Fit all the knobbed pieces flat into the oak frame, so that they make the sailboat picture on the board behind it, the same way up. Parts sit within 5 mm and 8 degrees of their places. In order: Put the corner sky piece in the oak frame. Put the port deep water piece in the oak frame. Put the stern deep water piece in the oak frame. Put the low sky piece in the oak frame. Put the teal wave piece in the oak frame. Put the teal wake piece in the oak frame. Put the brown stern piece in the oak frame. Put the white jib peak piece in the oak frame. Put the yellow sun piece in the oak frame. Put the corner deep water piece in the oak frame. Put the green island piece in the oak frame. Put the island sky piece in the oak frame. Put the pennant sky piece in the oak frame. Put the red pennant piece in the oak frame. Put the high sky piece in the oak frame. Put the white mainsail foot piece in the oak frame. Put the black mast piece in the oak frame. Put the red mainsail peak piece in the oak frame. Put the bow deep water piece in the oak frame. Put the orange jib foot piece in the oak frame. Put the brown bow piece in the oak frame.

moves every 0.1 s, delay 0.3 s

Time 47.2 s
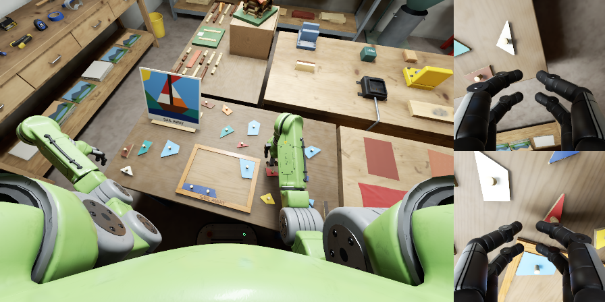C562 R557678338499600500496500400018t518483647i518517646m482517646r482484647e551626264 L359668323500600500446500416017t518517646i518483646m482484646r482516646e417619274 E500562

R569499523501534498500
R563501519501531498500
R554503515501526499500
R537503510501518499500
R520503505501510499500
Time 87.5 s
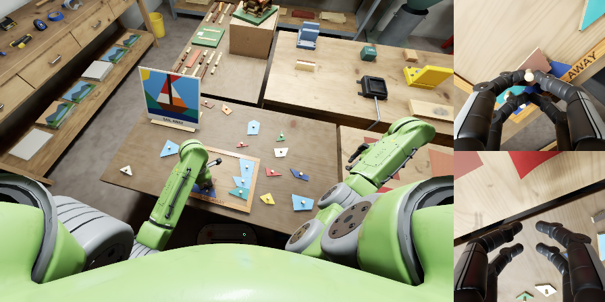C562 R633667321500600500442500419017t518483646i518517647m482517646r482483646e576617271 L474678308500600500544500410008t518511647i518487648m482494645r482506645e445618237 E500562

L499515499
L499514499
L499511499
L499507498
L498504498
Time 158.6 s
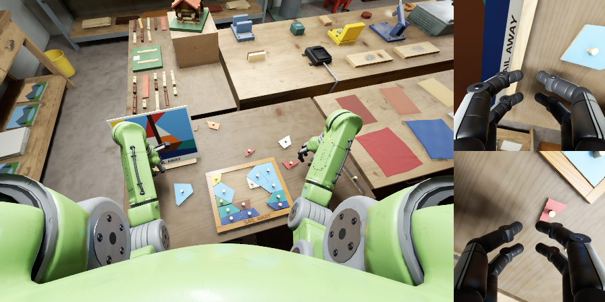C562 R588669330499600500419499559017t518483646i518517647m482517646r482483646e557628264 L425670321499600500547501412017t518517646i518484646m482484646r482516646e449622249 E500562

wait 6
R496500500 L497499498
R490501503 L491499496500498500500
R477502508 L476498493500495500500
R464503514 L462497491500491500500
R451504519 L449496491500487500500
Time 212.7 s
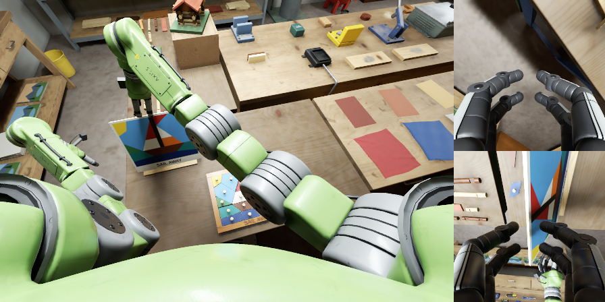C562 R423620359474597504524510404028t518478646i518522646m482522646r482478646e493578303 L353668322500600500587500451017t518517646i518484646m482484646r482516646e414613274 E500562

hold
hold
hold
R502511497500499500500
R501524497
R501531497
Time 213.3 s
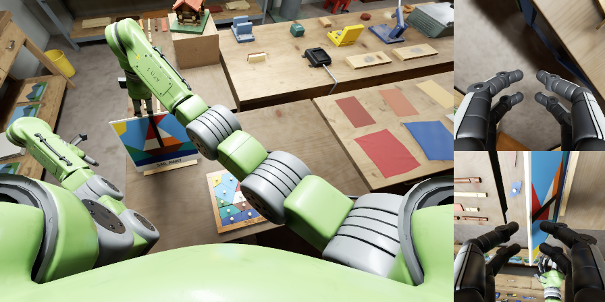C562 R423620359474596504524510404028t518478646i518522646m482522646r482478646e493579303 L353668322500600500587500451017t518517646i518484646m482484646r482516646e414613274 E500562

R501528498t500502500i500498500m500497500r500502500
R501522498i500497499m500497499
R502512498t500506498i500491497m500490497r500509497
R502505498t500501500i500499500m500499500r500501500
Rt500504499i500494499m500494499r500506499
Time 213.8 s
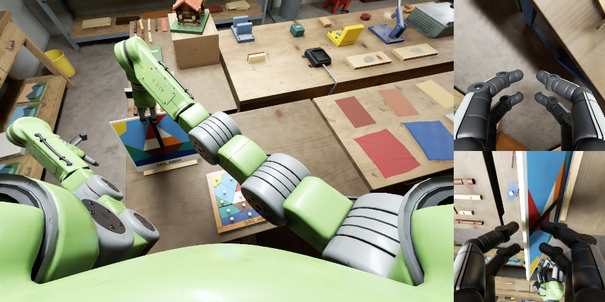C562 R423633359474597503525510404026t518479646i518521646m482521646r482479646e493585302 L353668322500600500587500451017t518517646i518484646m482484646r482516646e414613274 E500562

Rt500498501i500503502m500503502r500497502
Rt500501500i500498500m500497500r500502500
Rt500506498i500492497m500491497r500509497
Rt500512496i500484494m500483493r500516493
hold
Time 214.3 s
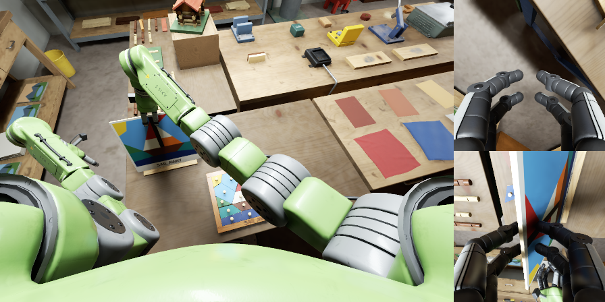C562 R423635359474596503525510404019t518482646i518517646m482516646r482483646e494586302 L353668322500600500587500451017t518517646i518484646m482484646r482516646e414613274 E500562

Rt500506498i500486494r500514494
Ri500486494m500490496r500515494
hold
hold
R503498500
R506498500
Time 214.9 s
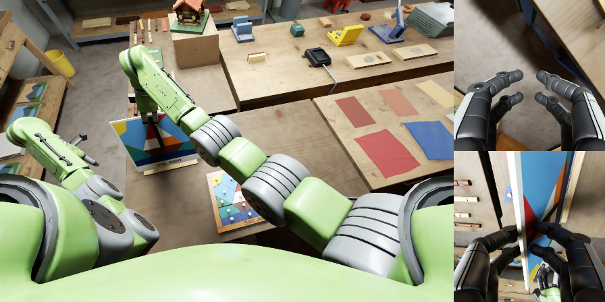C562 R423635359474597503525510404006t518491643i518513644m482508643r482487645e494586302 L353668322500600500587500451017t518517646i518484646m482484646r482516646e414613274 E500562

R514499502
R523499503i500487495m500491496r500516493
R531499506m500492496
R536499507
R538499508501499500500
R538499508r500517492
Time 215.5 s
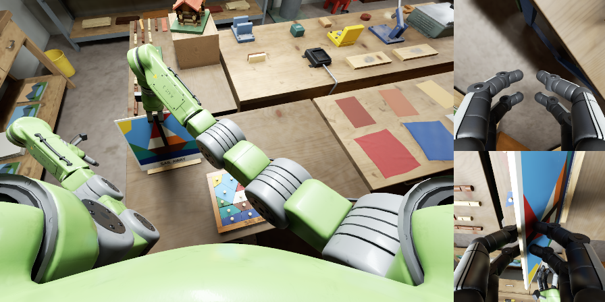C562 R431635361474596503525510404006t518490644i518512644m482507643r482487645e499591302 L353668322500600500587500451017t518517646i518484646m482484646r482516646e414613274 E500562

R537499508
R537499508
R538499508i500488495
R538499508
R538499508m500493497
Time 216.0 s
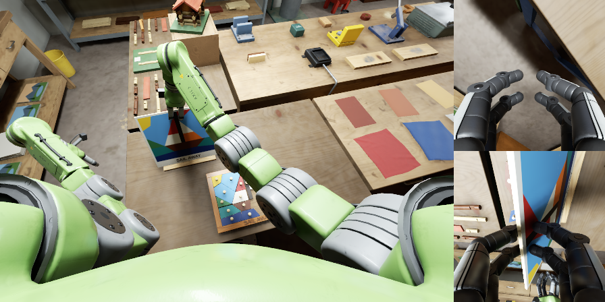C562 R450635366474596503525510404006t518490644i518512644m482506643r482486645e509599303 L353668322500600500587500451017t518517646i518484646m482484646r482516646e414613274 E500562

R538499509t500505497
R538499508
R538499508
R537499508
R537499508
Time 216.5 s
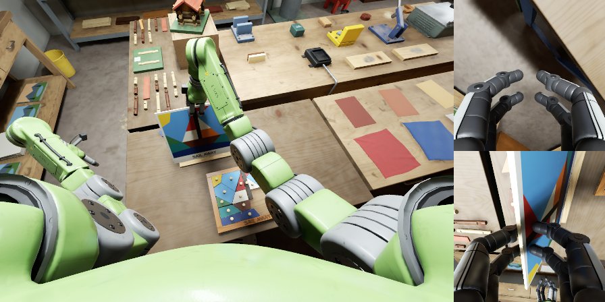C562 R469635370474596503525510404006t518490644i518512644m482506643r482486645e519602304 L352668322500600500587500451017t518517646i518484646m482484646r482516646e414613274 E500562

R537499508
R538499508501500500500
R538499508
R538499508
R538499508
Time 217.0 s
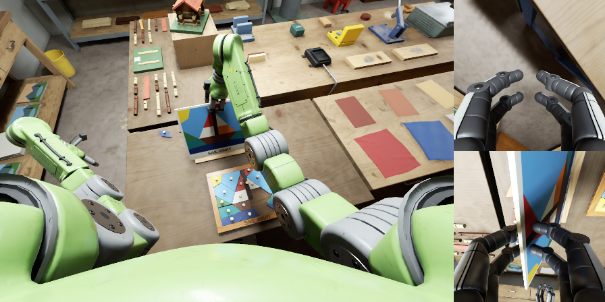C562 R488635375474596504525510404006t518490643i518512644m482506643r482486645e528603305 L352668322500600500587500451017t518517646i518484646m482484646r482516646e413613274 E500562

R537499508
R537499508r500518491
R538499508
R538499508m500494497
R538499508
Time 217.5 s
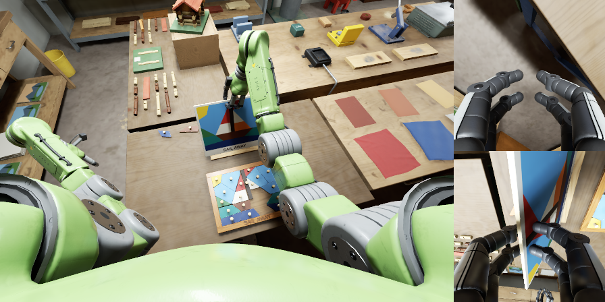C562 R506635380474597503524510404006t518490643i518512644m482506643r482486645e537603307 L352668322500600500587500451017t518517646i518484646m482484646r482516646e413613274 E500562

R537499508
R538499508
R537499508
R536499508
R532499507
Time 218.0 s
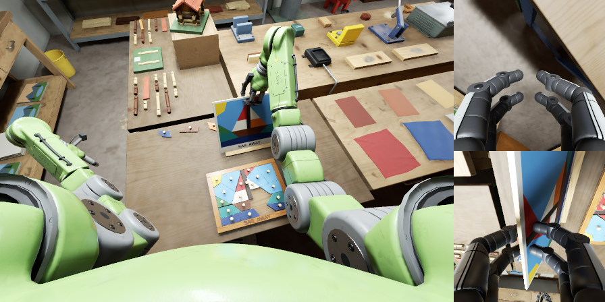C562 R525635385474597503524510404006t518490643i518512644m482506643r482487645e546600310 L352668322500600500587500451017t518517646i518484646m482484646r482516646e413613274 E500562

R527499505
R518499502
R509499500i500489496m500494498
R504499499
hold
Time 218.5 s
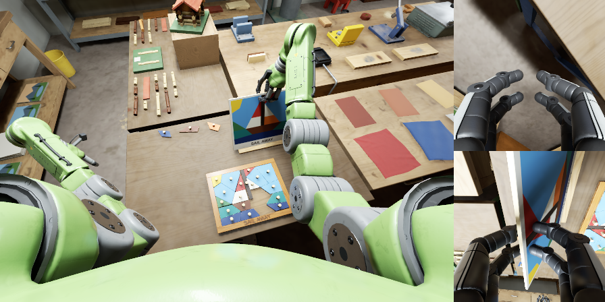C562 R540635389474597503525510404006t518490643i518512644m482507643r482487645e552597312 L352668322500600500587500451017t518517646i518484646m482484646r482516646e413613274 E500562

R502499499
hold
Rt500504498i500491496m500495498r500514493
Rt500501499i500497499m500498499r500505498
R501498498t500499500i500501500m500501500r500499500
R501492498
R501484498
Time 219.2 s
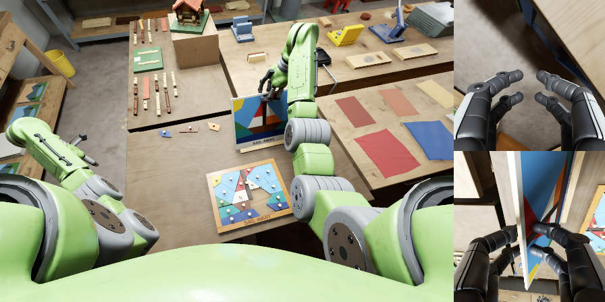C562 R540635389474597504525510404006t518490644i518512644m482507643r482486645e553597313 L352668322500600500587500451017t518517646i518484646m482484646r482516646e413613274 E500562

R501474498
R501469498
R501470498i500499500r500501500
R501478498t500499501i500501501m500505502r500500501
R501488499t500496502i500502502m500507503r500499501
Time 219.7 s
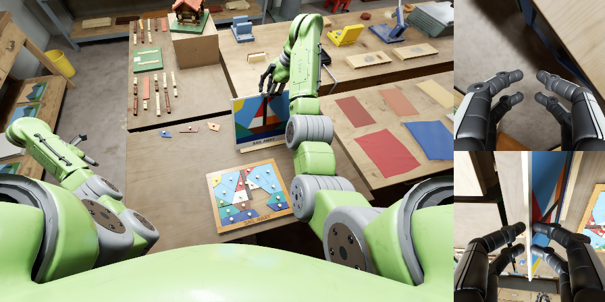C562 R540626389474596504525511404009t518489644i518513644m482508643r482485645e553591313 L352668321500600500587500451017t518517646i518484646m482484646r482516646e413613274 E500562

Ri500503502m500507503r500498501
Rt500496502m500505502
hold
Ri500501500r500499500
Rm500501500
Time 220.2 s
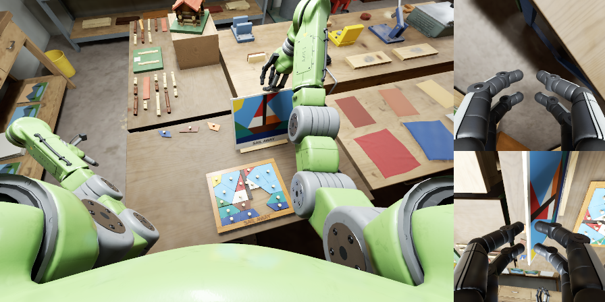C562 R540620389474596504525511404015t518485646i518516646m482515646r482484646e553587314 L352668322500600500587500451017t518517646i518484646m482484646r482516646e413613274 E500562

R501499497
R501498497
hold
hold
hold
R503499497500502500500e500496498 L504499502e500501501
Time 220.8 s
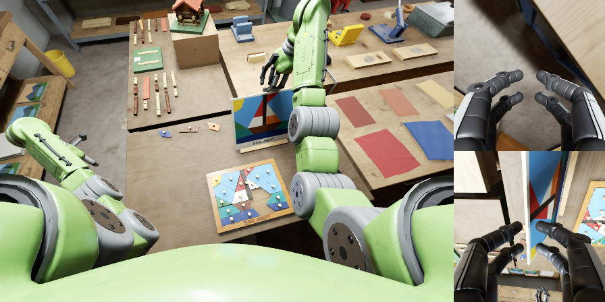C562 R540620389474596504525511404017t518484647i518517647m482516646r482483647e553587314 L352668322500600500587500451017t518517646i518484646m482484646r482516646e413613274 E500562

R508498494500504499500 L509500506500498500500e504501503
R518496488499510497500 L521502515500495500500
R529496482499516496500 L534505525500492500500
R539502476498518495500 L545506534500490500500
R545509471497517495500 L551506540501489500500
R547515469497516495500 L553507542501488500500
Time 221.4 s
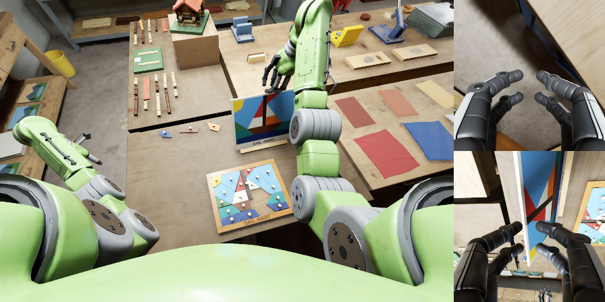C562 R545620386477597506515510402017t518484647i518517647m482516646r482483647e555588309 L358670326500600500589500455017t518517646i518484646m482484646r482516646e417614276 E500562

R547519468497516495500 L553508542500487500500
R547523467497516496500 L552507542500487500500
R547526467497515497500 L552507542501488500500
R546528466497513497500 L552507542501488499500
R546529465497511497500 L551508541501488499500
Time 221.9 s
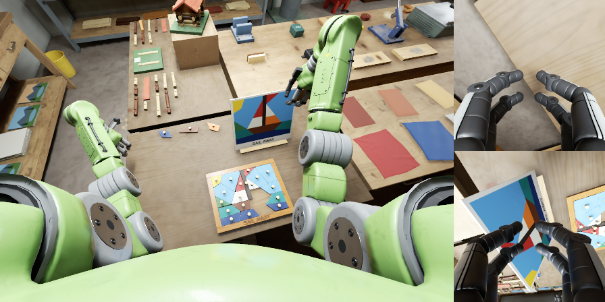C562 R568626371488599508486507401017t518484647i518517646m482517646r482483647e561596295 L383674348499600499597500475017t518517646i518484646m482484646r482516646e426614284 E500562

R546530465497509497500 L546508538501489500500
R546530465497508498500 L539509532501491500500e512497524
R547530465497508498500 L526508521501494500500
R546529465498509498500 L513506510501496499500
R546528464498509497500 L504502503
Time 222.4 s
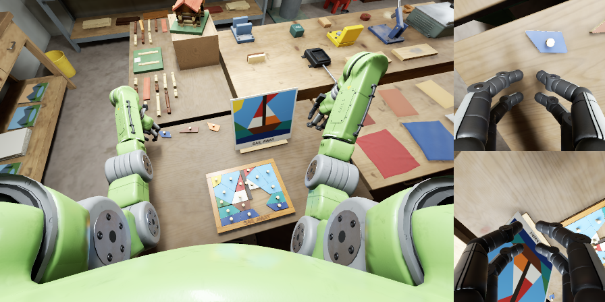C562 R592641354494600506465504406017t518484647i518517646m482517646r482483647e567607283 L409679369499600499600501496017t518517646i518484646m482484646r482516646e434610297 E500562

R546529463498509497500 L501501499501500500500
R545529463498509498500
R543529463498508498500
R537527465498506498500
R531524470498505498500
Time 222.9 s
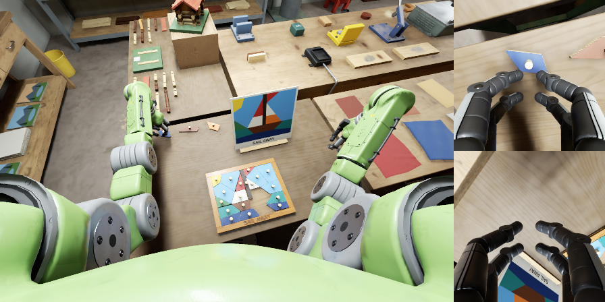C562 R617655336498600503451502413017t518484647i518517647m482517646r482483647e573615275 L415680374500600500600500501017t518517646i518484646m482484646r482516646e435609299 E500562

R520515479498504499500
R510507488499502499500
R503502495
hold
hold
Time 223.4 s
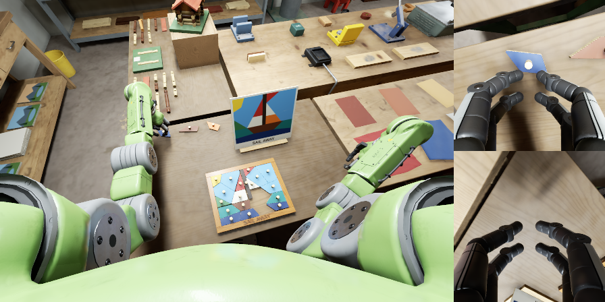C562 R633667321499600500443500418017t518484647i518517646m482517646r482483647e577619270 L414680374500600500600500500017t518517646i518484646m482484646r482516646e434609299 E500562

hold
hold
hold
R499499500
R498499500
hold
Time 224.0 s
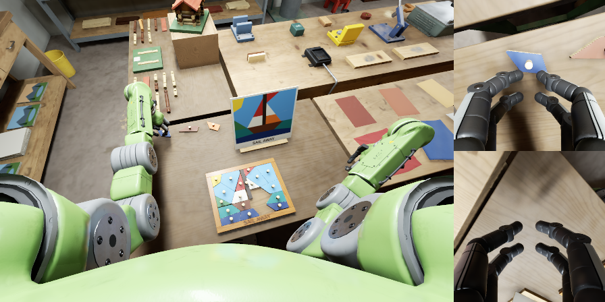C562 R633668321500600500443500418017t518484647i518517646m482517646r482483647e577619270 L415680374500600500600500500017t518517646i518484646m482484646r482516646e435609299 E500562

hold
hold
L499507501
L498514504
L498517503
L499516501t500498500i500502500m500501500r500498500
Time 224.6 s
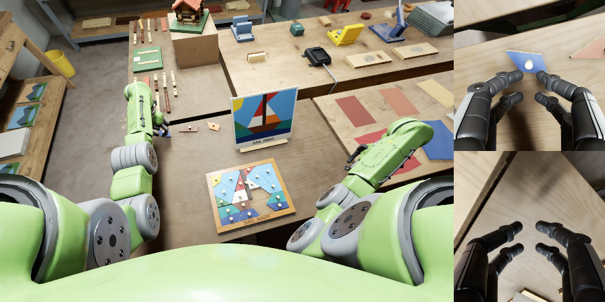C562 R633667321500600500443500418017t518484647i518517646m482517646r482483647e576619270 L415680374500600500600500500017t518517646i518484646m482484646r482516646e435609300 E500562

L500512499i500503499m500503499r500497499
L500506498t500496499i500507498m500507498r500493498
L500502498t500501500i500500501m500499500r500500501
Lt500497499i500503499m500503499r500497499
Lt500496499i500505498m500503499r500496499
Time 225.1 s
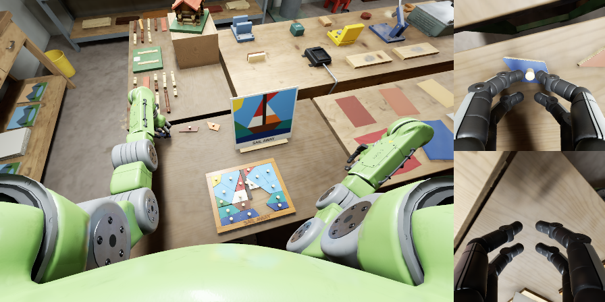C562 R633667321500600500443500418017t518484647i518517646m482517646r482483647e577619270 L414688375500600500600500500013t518515646i518486646m482486646r482514646e434610302 E500562

Lm500505499r500495498
hold
Lt500496499i500505499
Li500506499m500501500r500498500
Lm500501500
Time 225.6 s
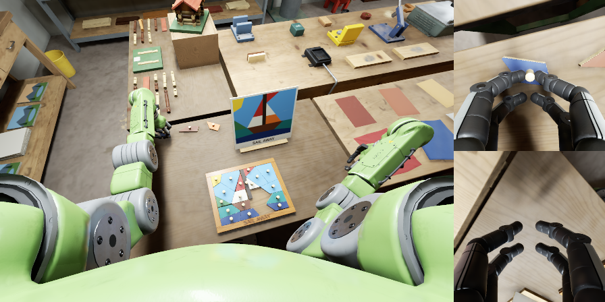C562 R633667321500600500443500418017t518484647i518517646m482517646r482483647e576619270 L414688375500600500600500500009t518513646i518488645m482491644r482509644e434610302 E500562

Lt500496499i500507498m500502500
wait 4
L499500499
hold
hold
hold
L499494498
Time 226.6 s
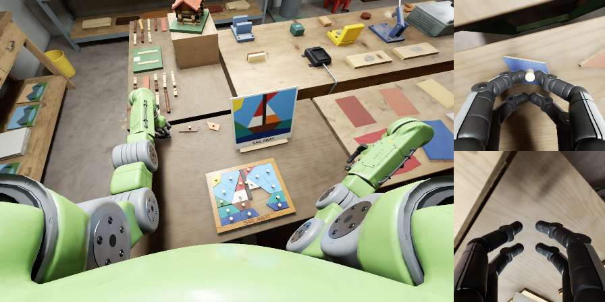C562 R633668321500600500443500418017t518484647i518517646m482517646r482483647e576619270 L414688375500600500600500500009t518513646i518488646m482493644r482507644e434610302 E500562

L500486498
L503475497500502500500
L508469493500505500500
L521476485500513500500
L535486476499522499500
L546495469499529499500
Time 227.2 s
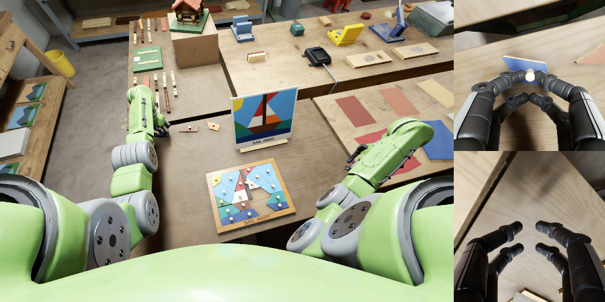C562 R633667321500600500443500418017t518484647i518517647m482517646r482483647e577619270 L415681375499600501600501499009t518513646i518488646m482493644r482507644e435609299 E500562

L552498465499533500500
L554500462499536500500e522516463
L554500461499536499500e519515463
L554501461499536499500e516512464
L553501460499536499500e513509466
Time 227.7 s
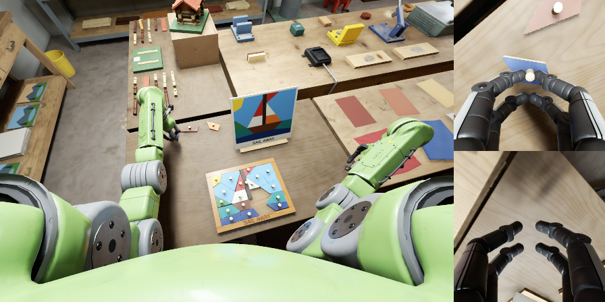C562 R633667321500600500443500418017t518484647i518517646m482517646r482483647e576619271 L435676361499600501589501455009t518513646i518488646m482493644r482507644e446615281 E500562

L552501459499536500500
L552501458499536500500
L552500458499536499500
L552500457498536499500
L552501456498536499500
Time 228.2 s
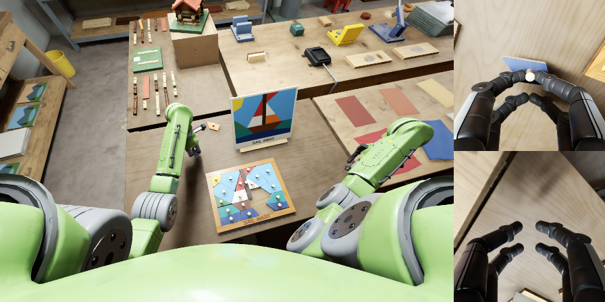C562 R633667321500600500443500418017t518484647i518517646m482517646r482483647e576619271 L463676341499600502544502410009t518513646i518488646m482493644r482507644e452620262 E500562

L552501456499536499500t500495498r500498499
L553500456499536499500
L554500456499536499500
Re500499500 L555500456499536499500e506505499
L556501456499536499500
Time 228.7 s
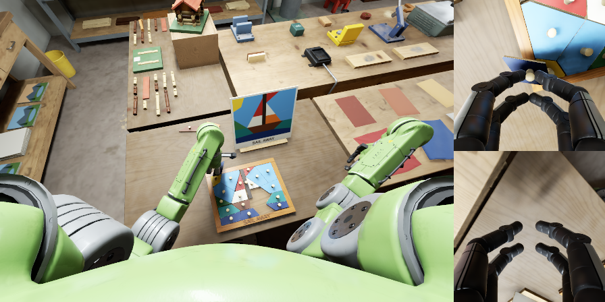C562 R633667321500600500443500418017t518484647i518517646m482517646r482483647e576619271 L490676319499600501481501402009t518513646i518488646m482493644r482507644e452621252 E500562

L558500457499536499500
L557500457499535499500
L552502460499532499500
L545504466499527499500
L530504477499518499500
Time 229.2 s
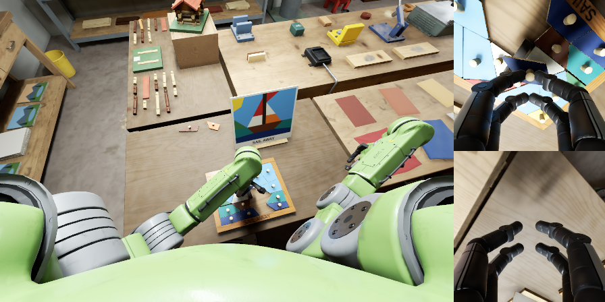C562 R633667321500600500443500418017t518484647i518517646m482517646r482483647e576619271 L520676298500600501426500432009t518513646i518488646m482493644r482507644e459622253 E500562

L516504487499511499500
L505503494
hold
hold
hold
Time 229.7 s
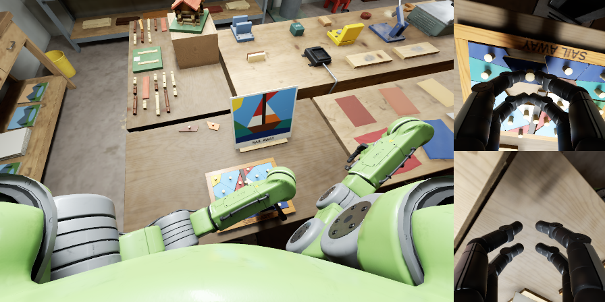C562 R633667321500600500443500418017t518484647i518517647m482517646r482483647e576619271 L536678285500600500407500462009t518513646i518488646m482493644r482507644e466622254 E500562

L499505498
L499510497500499500500
L498514498
L498514499
L499511499
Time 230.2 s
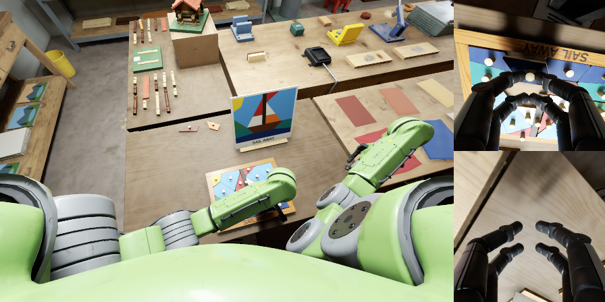C562 R633667321500600500443500418017t518484647i518517646m482517646r482483647e576619271 L536679285500600500407500462009t518513646i518488646m482493644r482507644e466623254 E500562

L499507498
L500503498
L500501498
L500501498
hold
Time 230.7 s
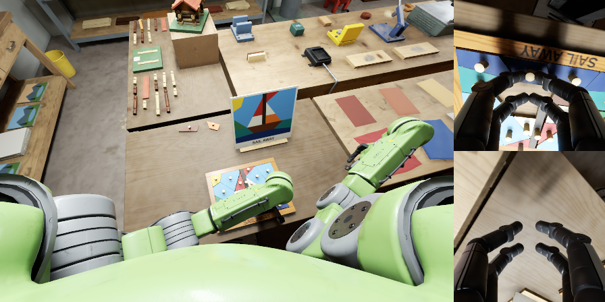C562 R633667321500600500443500418017t518484647i518517646m482517646r482483647e576619271 L536685285500600500408500461009t518513646i518488646m482493644r482507644e465625253 E500562

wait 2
Lt500497499i500503499r500499500
Lt499500500i500501500m500501500r500499500
Lt500501500i500499500m500499500r500501500
Lt500502500i500498500m500498500r500502500
Lt501502500i500498500m500497500r500503500
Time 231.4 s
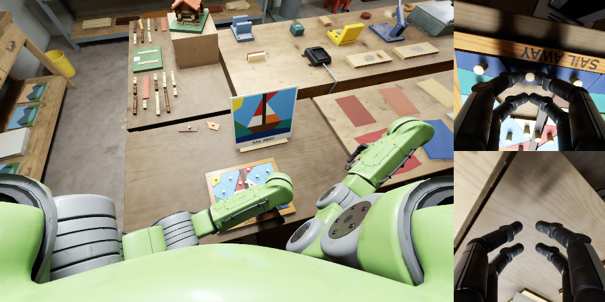C562 R633667321500600500443500418017t518484647i518517646m482517646r482483647e576619271 L536685284500600500408500461009t518513646i518488646m482493644r482507644e465625253 E500562

Lt500502500i500498500m500497500r500503500
Li500498500m500495501r500505501
Lt500501500i500498500m500495501r500506501
Lm500495501r500505501
Lm500497501r500504501
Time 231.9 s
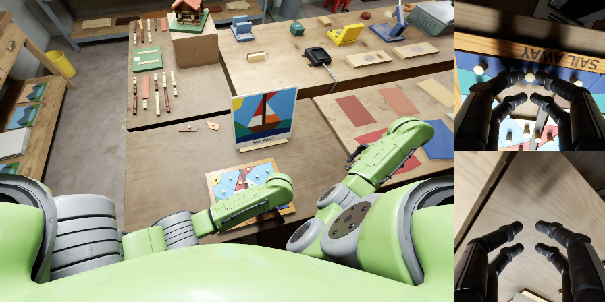C562 R633667321500600500443500418017t518484647i518517647m482517646r482483647e576619271 L536686284500600500408500461015t518516646i518485646m482489645r482510644e465625253 E500562

Lm500498501r500502501
hold
Lr500501501
L499498499m500499500
L499494499
L498487501
L495479503
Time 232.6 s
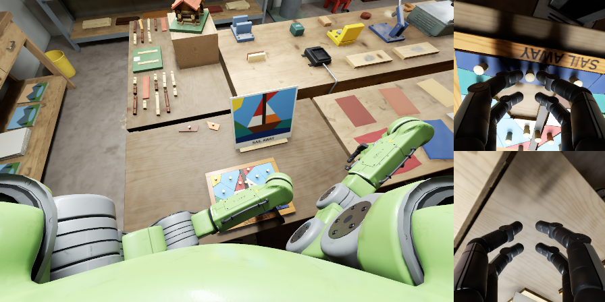C562 R633667321500600500443500418017t518484647i518517646m482517646r482483647e576619271 L536685284500600500408500461017t518517646i518483647m482484646r482517647e465625253 E500562

L487479511501499500500
L477486523501498501500
L467494534502499501500
L461498542502501501500
L461499547503503502500
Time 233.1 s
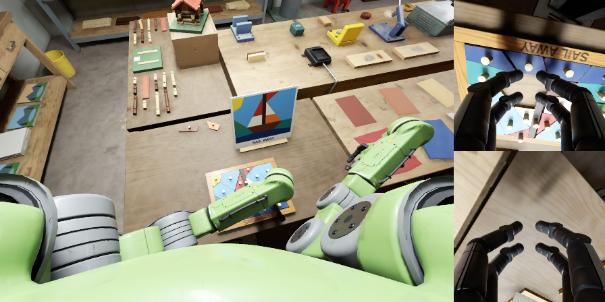C562 R633667321500600500443500418017t518484647i518517646m482517646r482483647e576619271 L533678288501600501408501461017t518517646i518483647m482483646r482517647e463622254 E500562

L463499551504505502500
L467499553504506502500
L467500554504506502500
L467499555504506502500
L466499555504506501500
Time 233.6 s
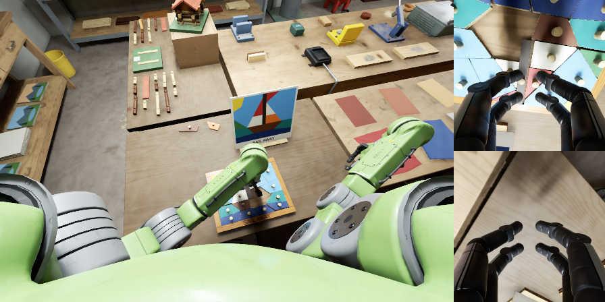C562 R633667321500600500443500418017t518484647i518517647m482517646r482483647e576619271 L515677312499600505406501465017t518517646i518483647m482483646r482517647e460624257 E500562

L464499554504507501500
L463499553504508501500
L462499552504508501500
L464499552505508501500
L467498554505509501500
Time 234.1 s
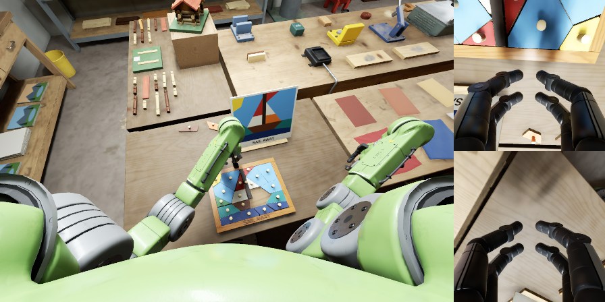C562 R633667321500600500443500418017t518484647i518517646m482517646r482483647e576619271 L497677340498600509403500476017t518517646i518483647m482483646r482517647e461624269 E500562

L472498556504509501500
L479498559504510501500
L488499562505510500500
L495499560505509500500
L501501554504507500500
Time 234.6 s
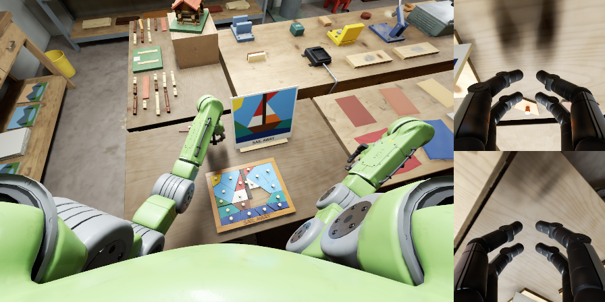C562 R633667321500600500443500418017t518484647i518517646m482517646r482483647e576619271 L481677369499599515400500491017t518517646i518483647m482483646r482517647e460620288 E500562

L504502540503505500500
L504502523503503500500
L502502509
L501500502502501500500
L500499499
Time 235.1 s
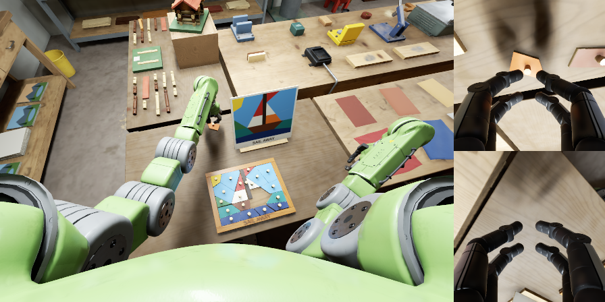C562 R633667321500600500443500418017t518484647i518517646m482517646r482483647e576619270 L479678395501598519400500504017t518517646i518483647m482483646r482517647e462608308 E500562

hold
hold
L500507497
L500514495
L499518495
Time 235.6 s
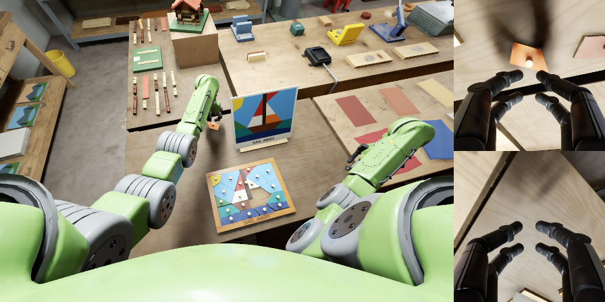C562 R633667321500600500443500418017t518484647i518517646m482517646r482483647e576619270 L480678397501598521400500505017t518517646i518483647m482483646r482517647e463608309 E500562

L499516497t500498500i500502500m500502500r500497500
L499511498t500497499i500504499m500503499r500495498
L499506499t500495498i500508497m500507498r500492497
Lt501500500i500501500m500500501r500499500
Lt500498499i500503499m500503499r500497499
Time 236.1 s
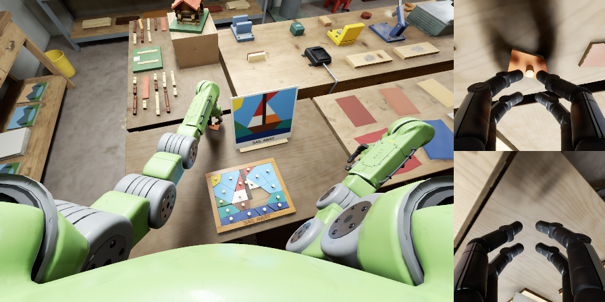C562 R633667321500600500443500418017t518484647i518517646m482517646r482483647e576619270 L480686396501598520400500505015t518515646i518484646m482484646r482516647e463610308 E500562

Lt500496499i500505499m500504499r500496499
Lm500505498
hold
Lt500496499i500506498m500502499r500498499
Lr500498500
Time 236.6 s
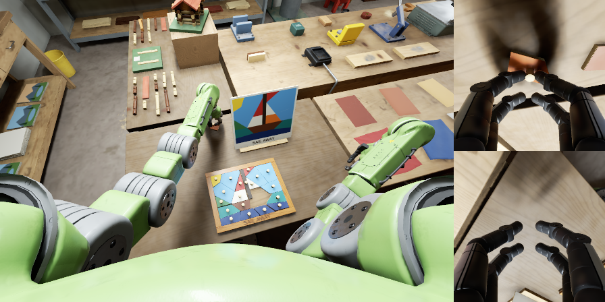C562 R633667321500600500443500418017t518484647i518517646m482517646r482483647e576619270 L480687396501598521400500505009t518513646i518488646m482489645r482509645e463610309 E500562

Lm500501500
Lm500501500
hold
L499496498
L499491498
L500481496500501500500
Re501499501 L500471493500504500500e498505492
L501472480500512500500
